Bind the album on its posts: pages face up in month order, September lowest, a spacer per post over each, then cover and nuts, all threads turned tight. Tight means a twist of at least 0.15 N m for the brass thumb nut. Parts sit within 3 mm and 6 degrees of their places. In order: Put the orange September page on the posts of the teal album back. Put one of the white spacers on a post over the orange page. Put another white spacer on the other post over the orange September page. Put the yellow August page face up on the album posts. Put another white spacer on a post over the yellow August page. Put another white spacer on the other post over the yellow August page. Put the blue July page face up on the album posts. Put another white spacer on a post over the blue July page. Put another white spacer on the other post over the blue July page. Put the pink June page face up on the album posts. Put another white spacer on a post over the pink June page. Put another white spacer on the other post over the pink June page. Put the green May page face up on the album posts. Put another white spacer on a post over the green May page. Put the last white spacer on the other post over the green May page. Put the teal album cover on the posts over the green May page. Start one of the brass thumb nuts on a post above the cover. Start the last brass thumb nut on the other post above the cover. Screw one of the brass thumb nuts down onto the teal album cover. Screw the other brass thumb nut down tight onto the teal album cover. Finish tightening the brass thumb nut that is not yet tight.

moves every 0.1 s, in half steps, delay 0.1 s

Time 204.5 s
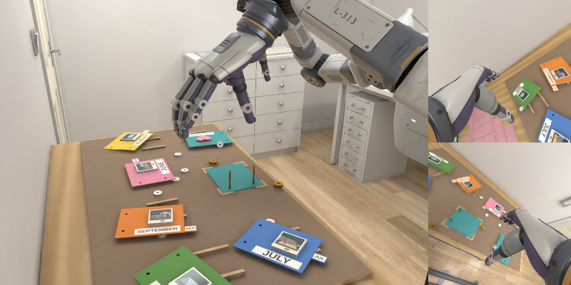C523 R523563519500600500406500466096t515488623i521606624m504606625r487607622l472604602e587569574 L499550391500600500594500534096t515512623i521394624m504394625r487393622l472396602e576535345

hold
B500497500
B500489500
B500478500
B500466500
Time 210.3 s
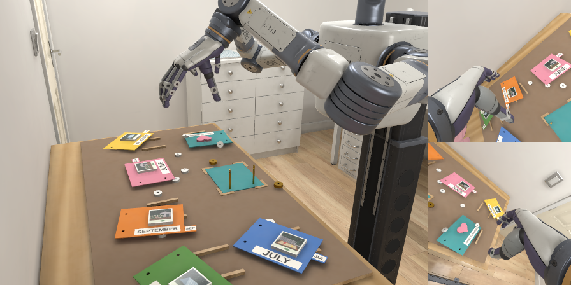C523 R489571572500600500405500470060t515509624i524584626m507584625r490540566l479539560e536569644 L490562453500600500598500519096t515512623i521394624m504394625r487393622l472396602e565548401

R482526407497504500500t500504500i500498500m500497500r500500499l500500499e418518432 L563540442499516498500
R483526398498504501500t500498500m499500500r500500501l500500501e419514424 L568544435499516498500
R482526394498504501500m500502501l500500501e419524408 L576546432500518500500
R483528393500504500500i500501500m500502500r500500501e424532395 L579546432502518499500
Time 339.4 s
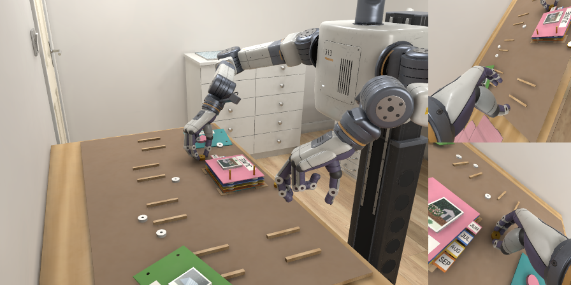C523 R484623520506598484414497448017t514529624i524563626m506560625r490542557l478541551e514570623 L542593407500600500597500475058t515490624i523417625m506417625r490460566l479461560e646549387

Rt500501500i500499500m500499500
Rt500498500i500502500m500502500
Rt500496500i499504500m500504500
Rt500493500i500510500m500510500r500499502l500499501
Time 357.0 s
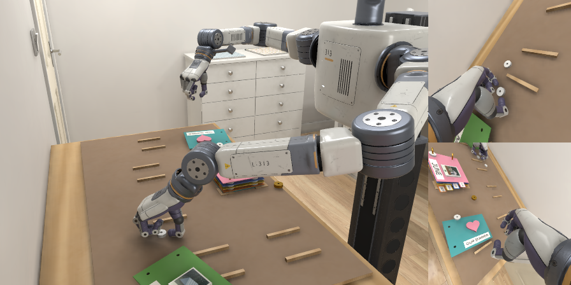C523 R482593571499600500442499419019t517523607i517571607m506543574r490540566l478539559e549548653 L467629423500600500599500483019t516477606i517429607m506457574r490460566l478461560e569563400

hold
hold
Lt501495500i500504501
hold
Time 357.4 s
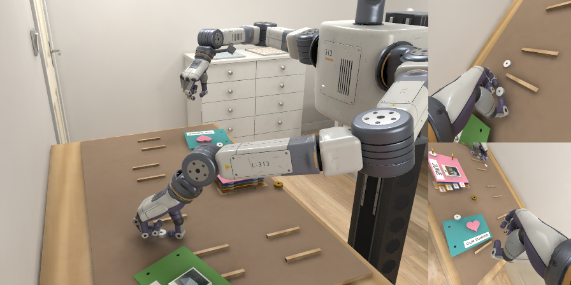C523 R482593571499600500442499419019t517523607i517571607m506543574r490540566l478539559e549548653 L467629423499600500599501483016t517475606i517430608m506457574r490460566l478461560e569563400

Li501505500
Li501505500
Lt500499500i500505500
Lt500499500i500505500
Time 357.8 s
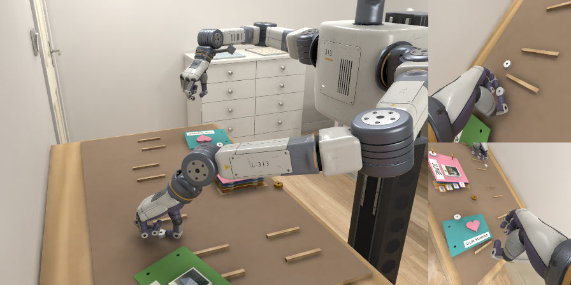C523 R482593571499600500442499419019t517523607i517571607m506543574r490540566l478539559e549548653 L467629423499600500599501483011t517472606i518434607m506457574r490460566l478461560e569563400

Lt500498500i500505500
Lt500497500
Lt500496500i500505500
Lt500500499i500501499l501500499
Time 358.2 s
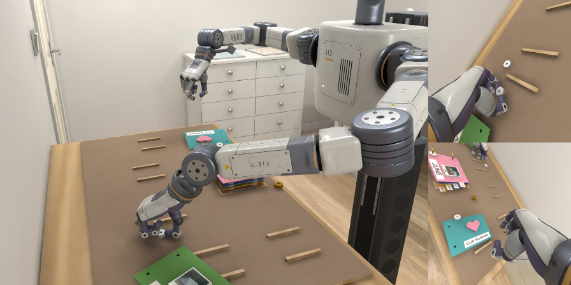C523 R482593571499600500442499419019t517523607i517571607m506543574r490540566l478539559e549548653 L467629424500600500599500483008t517470607i518437608m506457574r490460566l478461560e569563400

Lt501498498i501503498m500500498r500499498l501499498
Lt501496498i501505498m500500497r500500497l501500497
Lm500500497r500500497l501500497
Lt500496499m500500497r500500497
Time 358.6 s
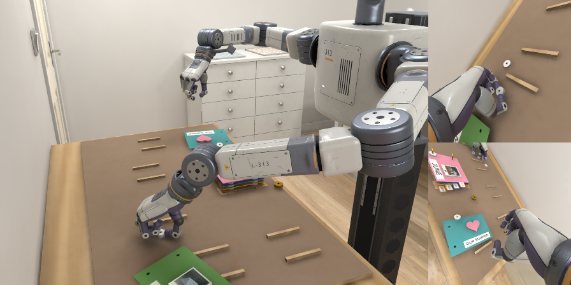C523 R482593571499600500442499419019t517523607i517571607m506543574r490540566l478539559e549548653 L467629423500600500599500483007t518469606i518438607m506457571r490460563l479461557e569563400

Li501506499m500500497r500500497l500500497
Li501506498m500500497r500500497
Lt500496498m500500497r500500497l500500498
L502502499m500500497r500499497l500499498
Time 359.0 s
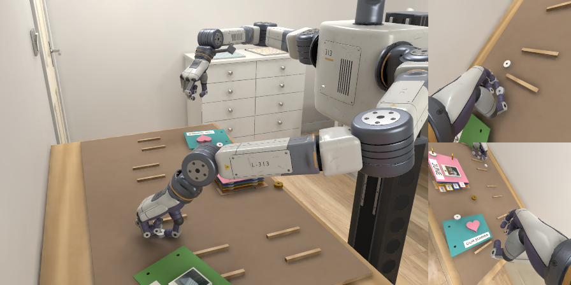C523 R482593571499600500442499419019t517523607i517571607m506543574r490540566l478539559e549548653 L467629423500600500599500483007t518469606i518438607m506457568r490460560l479461554e569563400

L502492499i501505498m500500497l500499498
L503478500t500497499m500500497r500499498
L510462512m500499498r499499499l500499499
L521454527
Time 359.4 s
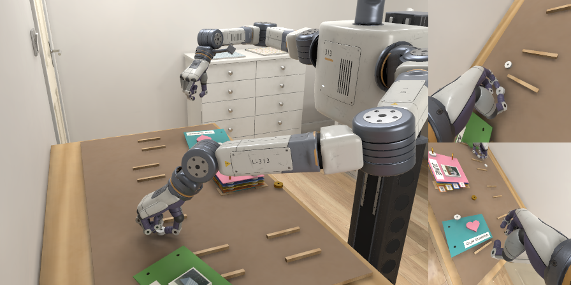C523 R482593571499600500442499419019t517523607i517571607m506543574r490540566l478539559e549548653 L469624425500600500599500483007t518469606i518438608m506456564r490459557l478459552e570561399

L539454548t500498499r499498499
L554460567r500499500
L564468580m500500501e526476482
L565474581i500504498e520480487
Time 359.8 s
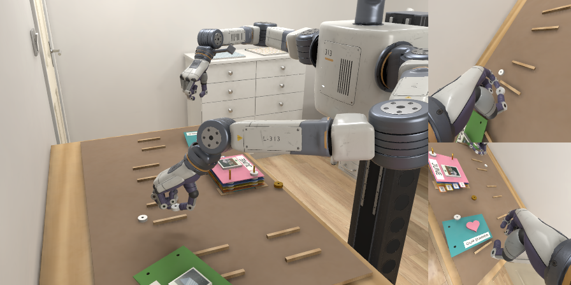C523 R482593571499600500442499419019t517523607i517571607m506543574r490540566l478539559e549548653 L480616439499600500599500483007t518469606i518438608m506456564r490458557l478459552e575556395

L566476583e515488490
L565476584l500500501e505488496
L565476581
L565476581
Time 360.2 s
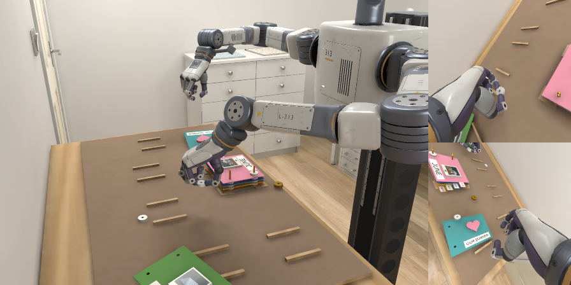C523 R482593571499600500442499419019t517523607i517571607m506543574r490540566l478539559e549549653 L493611455499600500599500483007t518469606i518438608m506456564r490458557l478459552e577554393

L562478578
L560484575
L549494561
L536508545
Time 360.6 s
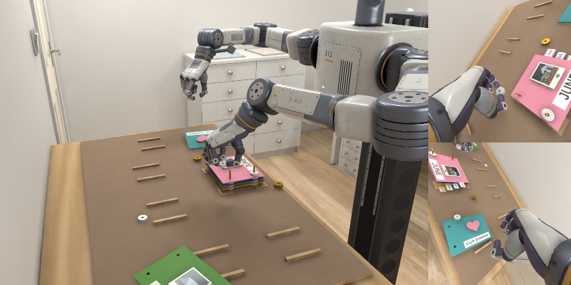C523 R482593571499600500442499419019t517523607i517571607m506543574r490540566l478539559e549549653 L505608470499600500599501483007t518469606i518438608m506456564r490458557l478459553e574554395

L519520523
L506524508e497510502
L500518500e498502501
hold
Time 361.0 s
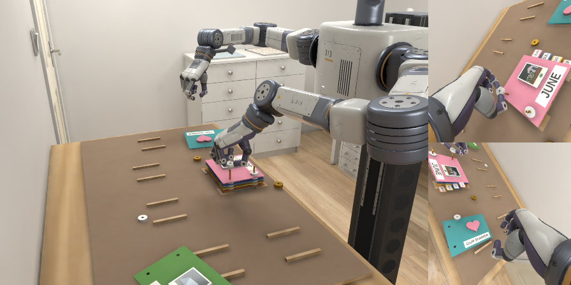C523 R482593571499600500442499419019t517523607i517571607m506543574r490540566l478539559e549548653 L507612473500600500599500483007t518469606i518438608m506456564r490458557l478459553e573556396

hold
hold
hold
L499506498
L499510498
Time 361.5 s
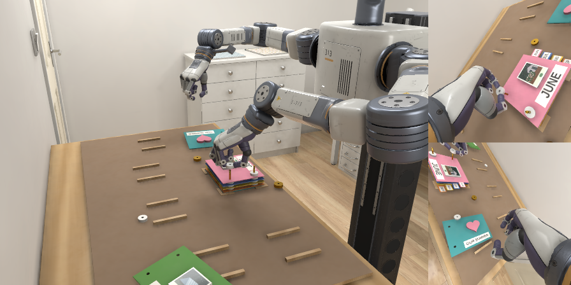C523 R482593571499600500442499419019t517523607i517571607m506543574r490540566l478539559e549549653 L507612473500600500599500483007t518469606i518438608m506456564r490458557l478459553e573556396

L502514499
L500514500
L500522500
L500530500
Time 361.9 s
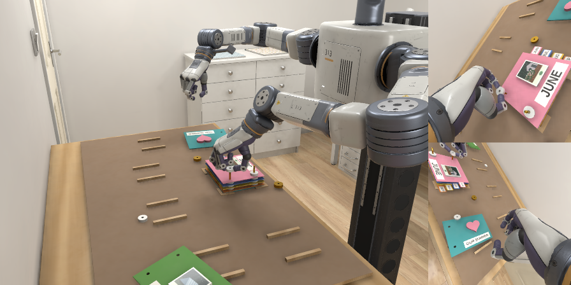C523 R482593571499600500442499419019t517523607i517571607m506543574r490540566l478539559e549549653 L507616472500600500599500483007t518469606i518438608m506456564r490458557l478459553e573558396

L500530500
L500522500
L500512500
hold
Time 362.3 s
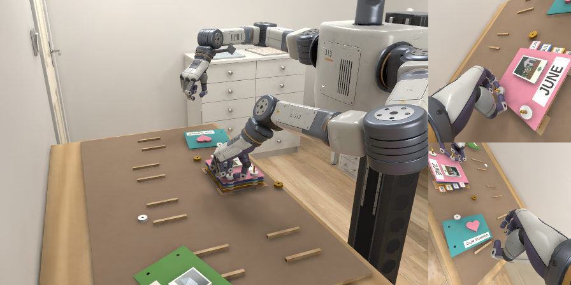C523 R482593571499600500442499419019t517523607i517571607m506543574r490540566l478539559e549549653 L507620472500600500599500483007t518469606i518438608m506456564r490458557l478459553e573561396

hold
hold
Lt499499500i500502499
Lt499500500i500501500
Lt500502500i500498500
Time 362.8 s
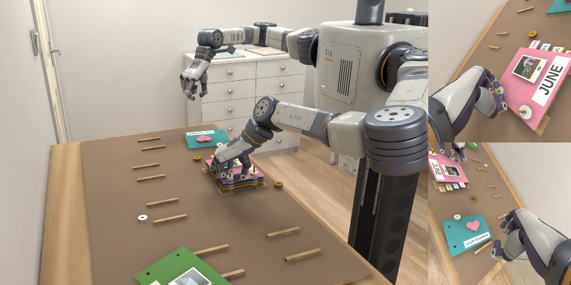C523 R482593571499600500442499419019t517523607i517571607m506543574r490540566l478539559e549549653 L507620472500600500599500483008t517469607i518437608m506456564r490458557l478459553e573561396

Lt500505501i499496500
Lt500506500i499494500m500500502r500500502l500500502
Lm500501506r500500503
Lt500501499i500498500m500500506r500500504l501502503
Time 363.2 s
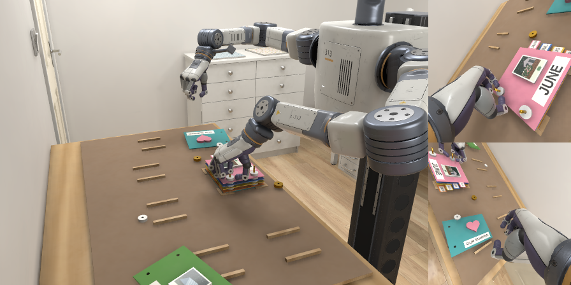C523 R482593571499600500442499419019t517523607i517571607m506543574r490540566l478539559e549549653 L507620472500600500599500483016t517475607i517432608m506456567r490458559l478459554e573561396

Lm500500506r500502506l501502503
Lm500500504l500500503
Ll500500503
Lm500500502r500500502
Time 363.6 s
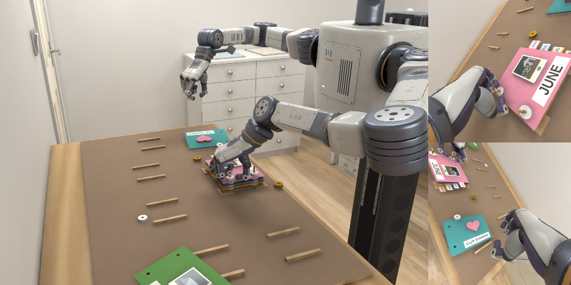C523 R482593571499600500442499419019t517523607i517571607m506543574r490540566l478539559e549549653 L507620472500600500599500483016t517475606i517431608m506456574r490460566l478461559e573561396

Lr500500501
hold
L500492500t499503500i499498500l501500501
L500474500
L500458500
L500446500e499468498
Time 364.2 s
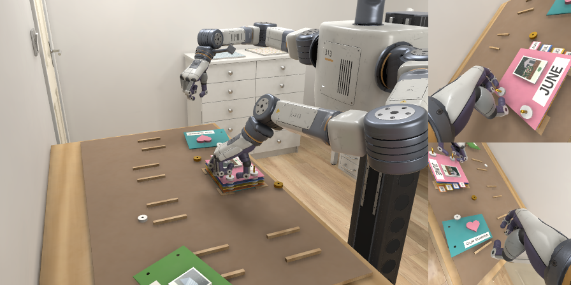C523 R482593571499600500442499419019t517523607i517571607m506543574r490540566l478539559e549549653 L507617472500600500599500483019t517477606i517430608m506456574r490460566l479461560e573558396

L500448500e499468498
L500460500e500474497
L500476500
hold
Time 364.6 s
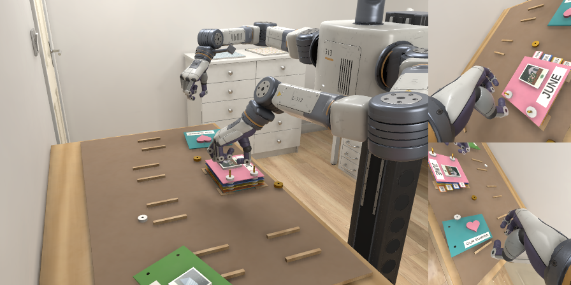C523 R482593571499600500442499419019t517523607i517571607m506543574r490540566l478539559e549549653 L507607472500600500599500483020t517478606i517429608m506456574r490460566l479461560e573553396

hold
hold
Lt500500502i500498502
Lt501505509i500492510m499499511
Lt502517516i502479516m499486534
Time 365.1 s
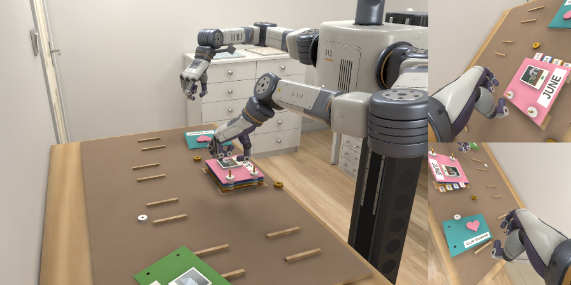C523 R482593571499600500442499419019t517523607i517571607m506543574r490540566l478539559e549548653 L507607472500600500599500483022t517479609i516426612m506457577r490460566l479461560e573553396

Lt499528515i503471513m499463547
Lt500528508i505476505m501443537
Lt498518500i503491500m501452516
Lt498507498i504496499m501472502
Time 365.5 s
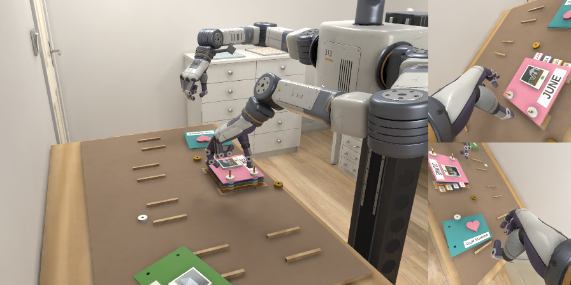C523 R482593571499600500442499419019t517523607i517571607m506543574r490540566l478539559e549548653 L507607472500600500599500483095t517510624i521396625m506404626r490460566l479461560e573553396

hold
hold
Lt500501500i501500500
L497500487500496500500t500484501i500512501m500511499
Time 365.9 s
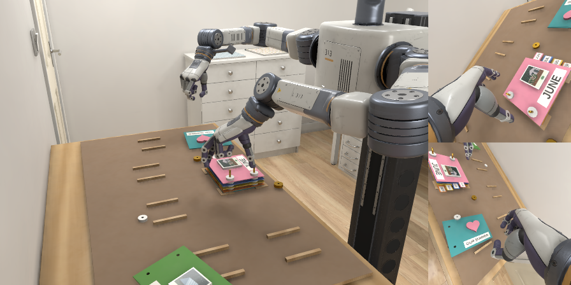C523 R482593571499600500442499419019t517523607i517571607m506543574r490540566l478539559e549548653 L507607472500600500599500483096t515512623i524395624m506395625r490460566l479461560e573553396

L491500466502490499500
L483500440502484499500t500486501i500513501m500512500
L479500417502476499500t500495500i500512500m500513501
L477500403502472499500t500497500i500501500m500502500
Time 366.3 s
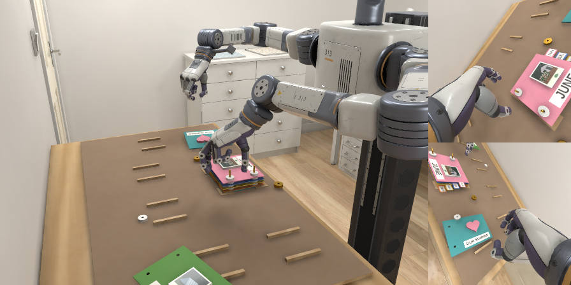C523 R482593571499600500442499419019t517523607i517571607m506543574r490540566l478539559e549548653 L504607458501600501600499497068t515495625i523413626m506412626r490460566l479461560e579553392

L474500400500472497500t500492500i500501500m500501500r500500498l500500499e538490480
L472500397500472497500t500496500i500504500m500504500r500501500l500501500
L473500399500472497500i500503500m500504500r500500499l500500499
L473500399500470497500t500496500i500504500m500505500r500499498l500500498
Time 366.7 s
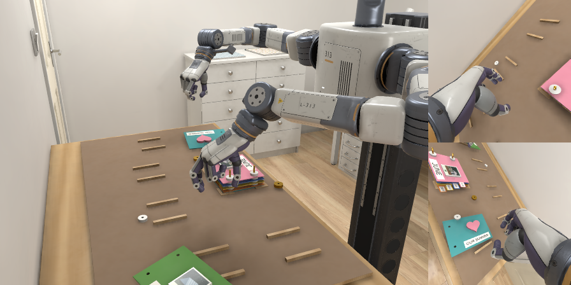C523 R482593571499600500442499419019t517523607i517571607m506543574r490540566l478539559e549549653 L498607440503600502599497515061t515490625i523414626m506414625r490460566l479461559e586552389

L473502399500470497500t500499500i500499500m500501500r500500501l500500501
L474502398500470497500t500495500i500502500m500503500r500500499l501500500e512494496
L474502400500472497500t500502500m500501500r500500502l500500501
L473500399500472497500
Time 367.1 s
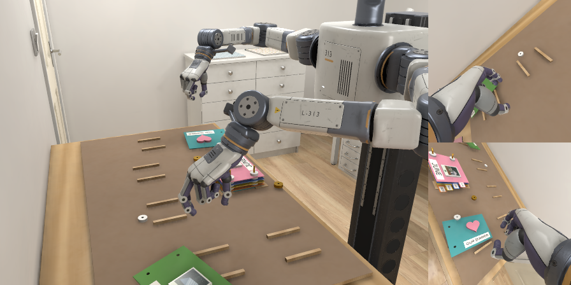C523 R482593571499600500442499419019t517523607i517571607m506543574r490540566l478539559e549548653 L493607418504600504593495536056t515487625i523416626m506416625r490460565l479461559e589551388

L473502399500472497500l500500501
L473500399499470498500
L473502399499470498500
L476504409499474498500e481498508
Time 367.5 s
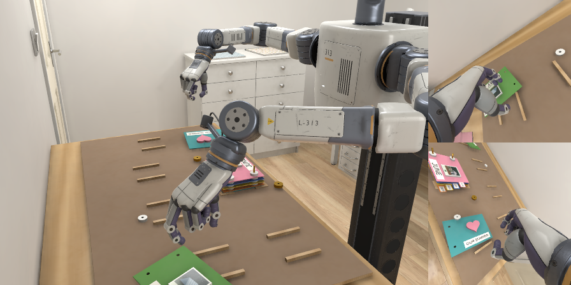C523 R482593571499600500442499419019t517523607i517571607m506543574r490540566l478539559e549548653 L487607397506600505583493555058t515490625i523416626m506416625r490460566l479461560e587552389

L480510421499478498500e476498509
L486518444499484498500e481500508
L492524471499492498500e489510506
L497518490e494506502
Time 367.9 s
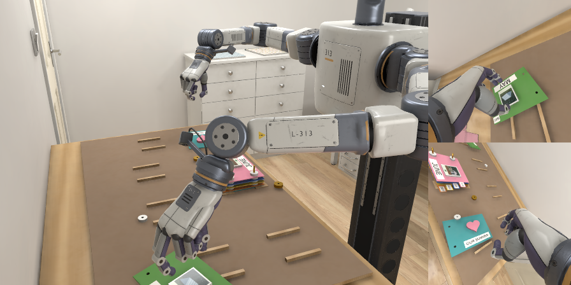C523 R482593571499600500442499419019t517523607i517571607m506543574r490540566l478539559e549548653 L484611384507600506576491564058t515490625i523416626m506416625r490460566l479461560e583553390

L499512498e498504501
hold
hold
hold
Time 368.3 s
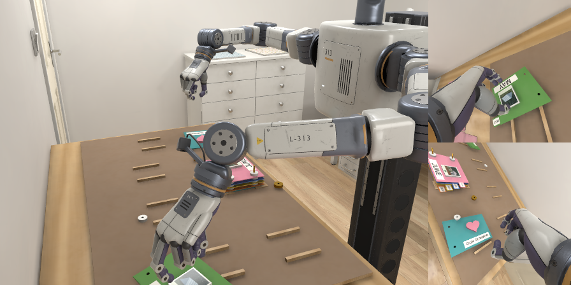C523 R482593571499600500442499419019t517523607i517571607m506543574r490540566l478539559e549548653 L484612384506600505576492564058t515490625i523416626m506416625r490460566l479461560e583553391

hold
L502518503
L504534505
L504540502
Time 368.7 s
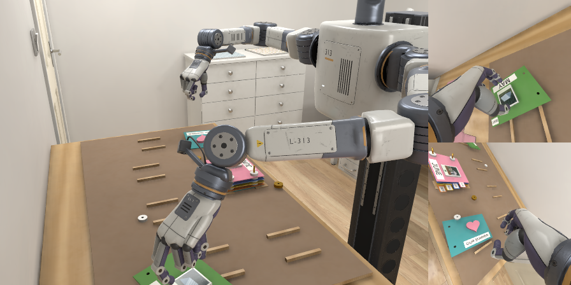C523 R482593571499600500442499419019t517523607i517571607m506543574r490540566l478539559e549548653 L484617385506600505576492564058t515490625i523416626m506416625r490460566l479461560e583555391

L501532502
L501524502500498500500
L501514502
L501508502
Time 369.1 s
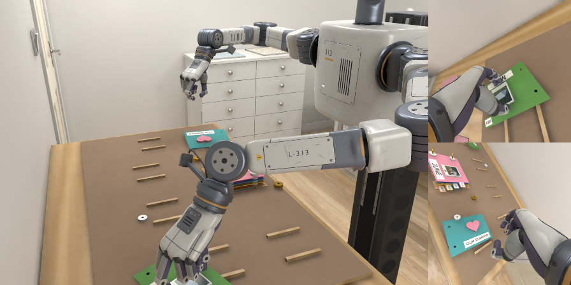C523 R482593571499600500442499419019t517523607i517571607m506543574r490540566l478539559e549548653 L485621385506600505576492565058t515490625i523416626m506416625r490460566l479461560e583557391

hold
hold
Lt500495500i500504500m500505500
hold
Li500504500m500505500
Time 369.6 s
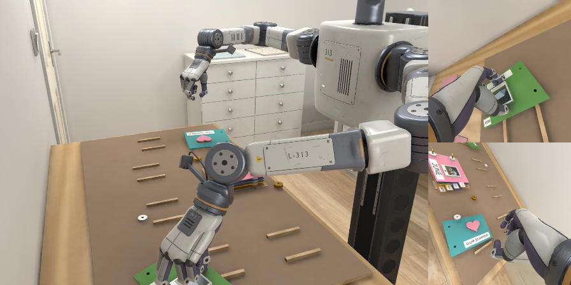C523 R482593571499600500442499419019t517523607i517571607m506543574r490540566l478539559e549548653 L485621385506600505575492565053t515487625i523419626m506419626r490460566l479461560e583557391

Lt500501500i501500500m500501500
Lt500494499i500502499m500503499r500500499l500500499
Lt500492499i500503499r500500497l500500498
Lm500504499l501500497
Lt501493499i500504500m500504499r500500497
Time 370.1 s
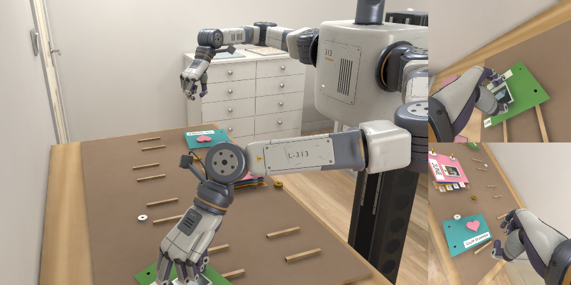C523 R482593571499600500442499419019t517523607i517571607m506543574r490540566l478539559e549548653 L485621385506600505576492565048t515484624i524421625m506421625r490460564l479461558e583557391

Lt501493499i500504500m500505499r500500497l500499498
L500504497t501493500i500504500m500505500l500499498
Lt500493500i500504500r500499498
L502502499t500492499m500505499r500499498l500499498
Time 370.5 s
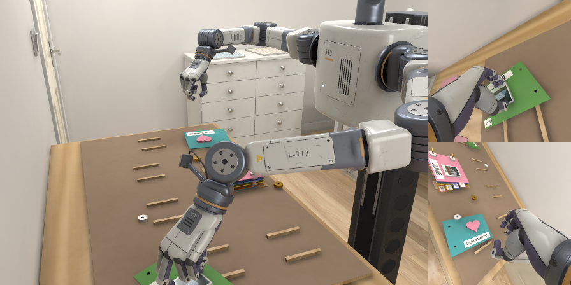C523 R482593571499600500442499419019t517523607i517571607m506543574r490540566l478539559e549548653 L485621385506600505576492565042t515481624i524425625m506423625r490459561l479460555e583557391

L500492500t501491499i499503500m500506499r500499498
L500480500500502500500t501490498r500499498l500499498
L501468514501514502500t501489498i499504499m500507498r500499498l500500498
L505466535502530503500t501488498i500505499m500508498r500499498l500500498
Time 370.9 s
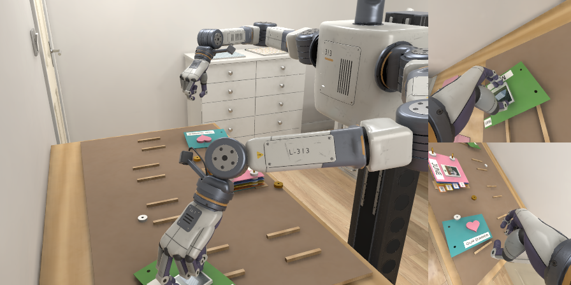C523 R482593571499600500442499419019t517523607i517571607m506543574r490540566l478539559e549548653 L485616387506600506580492560041t515480624i523425625m506423625r490458558l478459553e584556390

L508470555502546503500
L512480567502558503500r499499498l500499499e531490488
L514486576504566505500e527490489
L516488577504568505500
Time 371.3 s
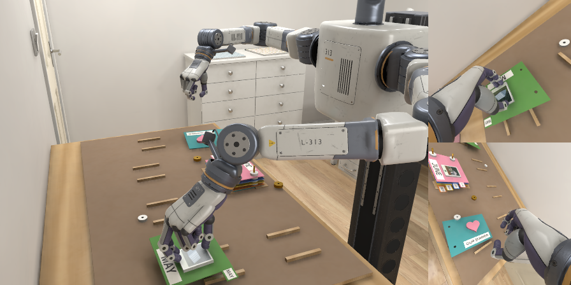C523 R482593571499600500442499419019t517523607i517571607m506543574r490540566l478539559e549548653 L488612401506600505598493521041t515480624i524425625m506423625r490457556l478458551e589554388

L516488577504568505500
L513486577504568505500
L513488577502566503500
L514490578502566503500
